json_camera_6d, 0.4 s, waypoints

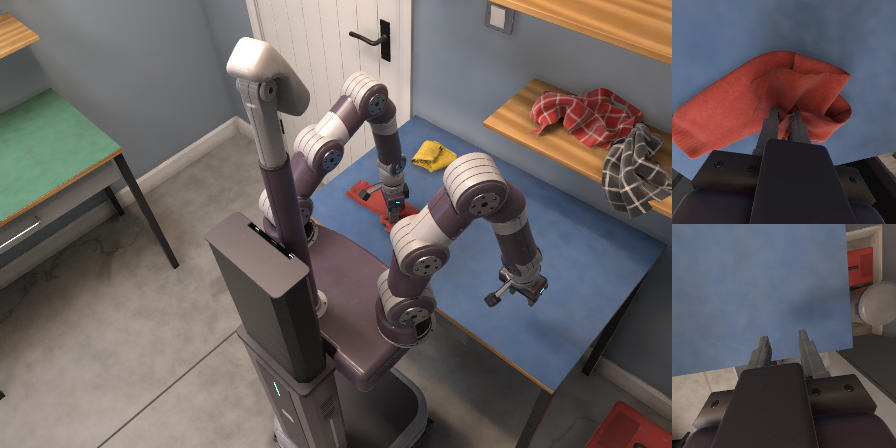R 444 165 1325, 31 44 85, 70 50 -51, 40. L 172 -26 1692, 9 65 76, 20 73 -65, 18. Base. Camera 2066, -9 -64 -76
{"right": {"position": [0.444, 0.165, 1.325], "rotation": [0.649, -0.746, 0.150, 0.696, 0.503, -0.512], "gripper": 0.040}, "left": {"position": [0.172, -0.026, 1.692], "rotation": [0.976, -0.210, 0.062, 0.199, 0.732, -0.651], "gripper": 0.018}, "base": [0.000, 0.000, 0.000]}

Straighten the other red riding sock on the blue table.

{"right": {"position": [0.444, 0.165, 1.325], "rotation": [0.649, -0.746, 0.149, 0.696, 0.503, -0.512], "gripper": 0.040}, "left": {"position": [0.171, -0.030, 1.698], "rotation": [0.975, -0.212, 0.059, 0.199, 0.735, -0.648], "gripper": 0.008}, "base": [0.000, 0.000, 0.000]}
